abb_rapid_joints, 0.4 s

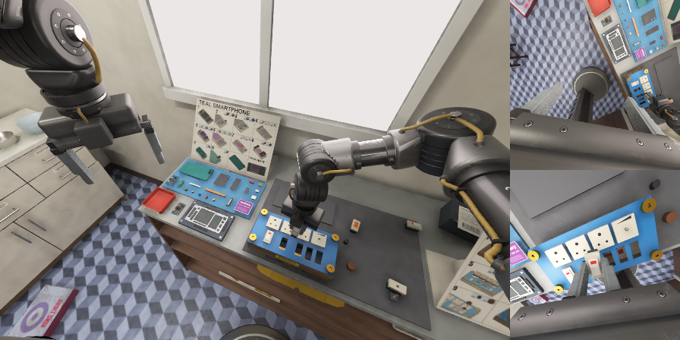R joints 88 15 -110 106 -71 -8 29, 454 -112 933, 0 -1 -100, -49 -87 0, 24. L joints 146 39 -115 131 -71 40 -152, 380 259 1267, 0 0 -100, 48 -88 0, 110. Torso joints 838. Base. Camera 130 5 1534, 69 4 -72, 6 -100 0
T_ROB_R: MoveAbsJ [88.1,14.9,-110.5,106.0,-70.6,-7.5,29.2], vmax, fine, tool0;
T_ROB_R: g_MoveTo 23.9;
T_ROB_L: MoveAbsJ [145.6,39.1,-115.0,131.1,-71.4,39.6,-152.4], vmax, fine, tool0;
T_ROB_L: g_MoveTo 110.0;
Set_torso [837.6];
Set_base [0.0,0.0,0.0];

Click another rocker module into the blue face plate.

T_ROB_R: MoveAbsJ [84.8,9.1,-112.6,103.9,-68.2,-10.5,23.5], vmax, fine, tool0;
T_ROB_R: g_MoveTo 15.8;
T_ROB_L: MoveAbsJ [145.2,39.1,-115.1,131.3,-71.2,39.1,-152.2], vmax, fine, tool0;
Set_torso [840.1];
